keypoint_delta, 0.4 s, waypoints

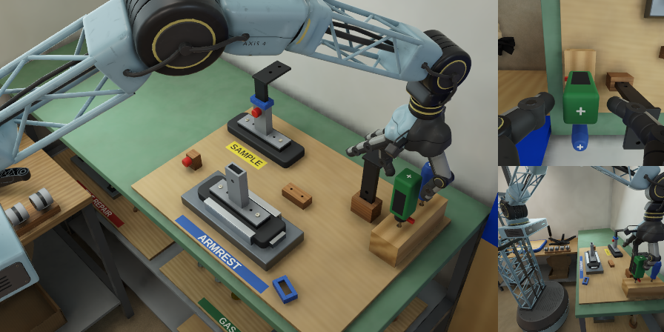R 269 821 788, -3 100 0, -67 -2 74, 66, tips 0 -46 176, 30 124 157, 0 44 178, -30 124 158. Camera 1872, -4 70 72, 100 6 0

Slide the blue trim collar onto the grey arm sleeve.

R453492479478499481524500520t500499500i500501499m500501500r500501499
